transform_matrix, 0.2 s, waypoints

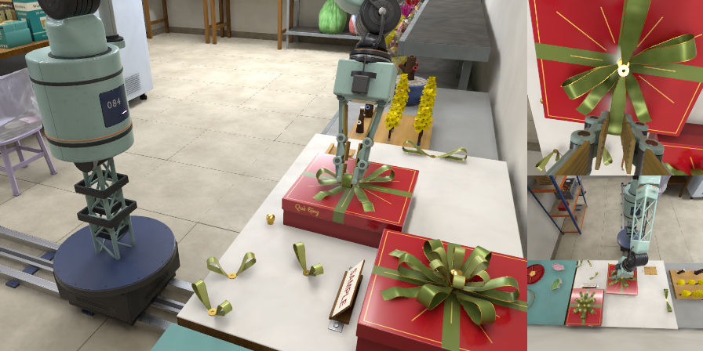R 982 -246 140, -1 -42 -91, 100 -3 1, 19. Base. Camera 1130 -1101 600, -33 81 -48, 93 38 -1
matrix: 0.031 0.999 -0.006 0.982 0.905 -0.031 -0.425 -0.246 -0.425 0.008 -0.905 0.140; gripper: 0.019
base: 0.000 0.000 0.000

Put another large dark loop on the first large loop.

matrix: 0.031 0.999 -0.008 0.982 0.905 -0.032 -0.423 -0.246 -0.423 0.006 -0.906 0.132; gripper: 0.018
